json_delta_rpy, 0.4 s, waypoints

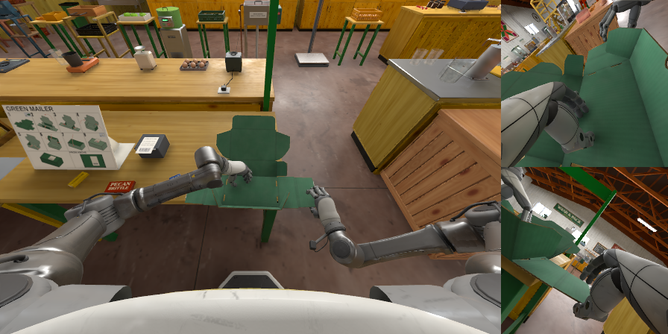R 457 -255 824, 67 7 -74, 74 7 67, 47, tips 13 19 134, 25 82 135, 7 82 135, -11 82 131. L 547 46 818, 1 -1 -100, -46 89 -1, 39, tips 15 -26 133, 24 -83 135, 6 -81 135, -11 -82 131. Base. Head 0 52. Camera 128 -2 1463, 62 0 -78, 0 -100 0

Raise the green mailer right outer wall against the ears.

{"right": {"position": {"x": 6.9, "y": 10.9, "z": 53.2}, "rotation": {"roll": -0.3, "pitch": 0.1, "yaw": 0.0}, "grip": 0.44, "thumb": {"thumb_x": 0.4, "thumb_y": 1.7, "thumb_z": 0.0}, "middle": {"middle_x": 0.0, "middle_y": 0.1, "middle_z": 0.0}, "ring": {"ring_x": 0.0, "ring_y": 0.5, "ring_z": 0.0}}, "left": {"position": {"x": -2.2, "y": 3.1, "z": -9.7}, "rotation": {"roll": 0.7, "pitch": 0.6, "yaw": 0.0}, "grip": 0.43, "thumb": {"thumb_x": -0.8, "thumb_y": 5.6, "thumb_z": 1.0}, "index": {"index_x": 0.2, "index_y": 1.5, "index_z": 0.1}, "middle": {"middle_x": 0.1, "middle_y": -0.8, "middle_z": 0.8}, "ring": {"ring_x": 0.0, "ring_y": 0.4, "ring_z": 0.0}}, "head": {"pan": 0.1, "tilt": 0.0}}
